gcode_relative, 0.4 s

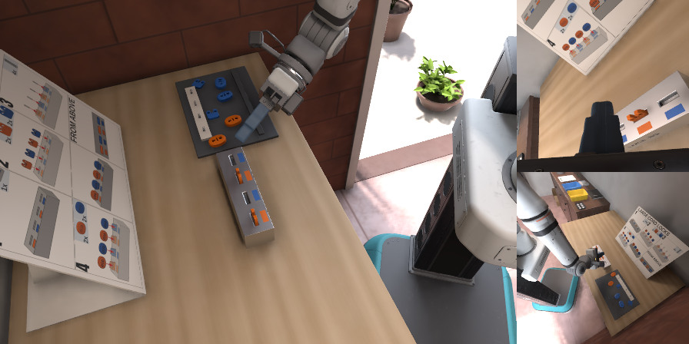R 59 -503 134, 73 -48 -49, -64 -22 -74, 0. Base. Camera 542 -318 664, -60 -20 -78, -26 97 -5

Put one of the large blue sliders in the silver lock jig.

G91 G1 X-34.4 Y-12.5 Z-4.3 A-14.5 B23.4 C18.3 S0.0
